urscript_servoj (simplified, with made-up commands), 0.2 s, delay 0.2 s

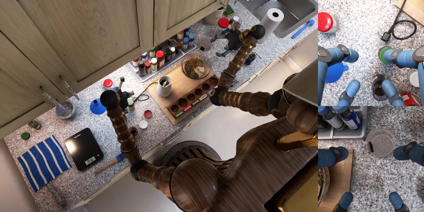R joints -7 28 65 111 9 -115 82, 600 -545 141, 52 20 -83, -56 -65 -51, 110, tips 0 -65 179, 64 0 179, 0 64 179, -64 0 179. L joints 42 22 -43 120 32 -115 101, 637 214 180, 26 -24 -94, -19 -96 20, 67, tips 0 43 179, 43 0 179, 0 -43 179, -43 0 179. Torso joints 523. Base. Camera 171 337 1333, 25 -23 -94, -60 -80 3
right: servoj([-0.1188, 0.4878, 1.1390, 1.9343, 0.1603, -2.0149, 1.4299])
right: rq_move(112)
right: set_thumb([0.000, -0.065, 0.179])
right: set_index([0.064, 0.000, 0.179])
right: set_middle([0.000, 0.064, 0.179])
right: set_ring([-0.064, 0.000, 0.179])
left: servoj([0.7305, 0.3790, -0.7576, 2.0951, 0.5543, -2.0145, 1.7671])
left: rq_move(168)
left: set_thumb([0.000, 0.043, 0.179])
left: set_index([0.043, 0.000, 0.179])
left: set_middle([0.000, -0.043, 0.179])
left: set_ring([-0.043, 0.000, 0.179])
set_torso([0.523])
set_base([0.000, 0.000, 0.0000])

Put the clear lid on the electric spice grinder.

right: servoj([0.2007, 0.3850, 0.6849, 1.8629, 0.3112, -2.0123, 1.5956])
right: set_index([0.065, 0.000, 0.179])
left: servoj([0.7610, 0.4076, -0.8467, 2.0868, 0.5464, -2.0159, 1.7962])
left: rq_move(167)
left: set_thumb([0.000, 0.044, 0.179])
set_base([0.000, 0.000, 0.0002])
